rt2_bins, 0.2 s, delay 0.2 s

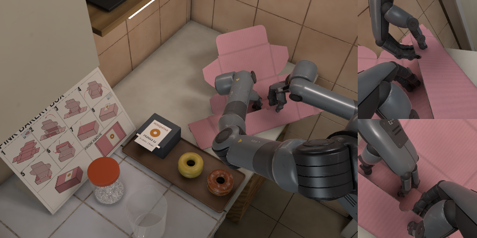R 499 -144 945, -26 6 -96, 95 -15 -27, 9, tips 20 36 122, 25 62 124, 6 63 124, -14 64 121. L 562 -56 908, 0 -1 -100, 1 100 -1, 75, tips 16 0 123, 28 -91 125, 6 -91 124, -13 -40 66. Base. Camera -93 639 1995, 54 -32 -78, -51 -86 1

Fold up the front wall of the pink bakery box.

0 115 129 135 125 107 127 188 126 124 128 128 130 127 128 129 128 128 129 128 128 128 128 128 128 128 63 128 128 128 128 128 128 128 128 128 128 128 128 128 128 128
